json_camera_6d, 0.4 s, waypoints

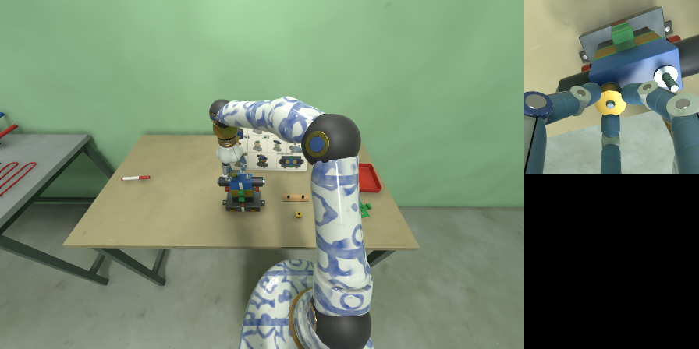R -110 -4 714, 0 67 74, 65 56 -51, 22, tips 0 -19 146, 15 10 146, -17 9 146. Base. Head 0 48. Camera 732, 0 -67 -74
{"arm": {"position": [-0.110, -0.004, 0.714], "rotation": [0.759, -0.484, 0.436, 0.652, 0.565, -0.506], "gripper": 0.022, "thumb": [0.000, -0.019, 0.146], "index": [0.015, 0.010, 0.146], "middle": [-0.017, 0.009, 0.146]}, "base": [0.000, 0.000, 0.000], "head": [0.001, 0.839]}

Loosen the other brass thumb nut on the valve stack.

{"arm": {"position": [-0.110, -0.005, 0.715], "rotation": [0.637, -0.570, 0.519, 0.771, 0.479, -0.421], "gripper": 0.023, "thumb": [0.000, -0.020, 0.146], "index": [0.016, 0.011, 0.146], "middle": [-0.019, 0.010, 0.147]}, "base": [0.000, 0.000, 0.000], "head": [0.002, 0.839]}
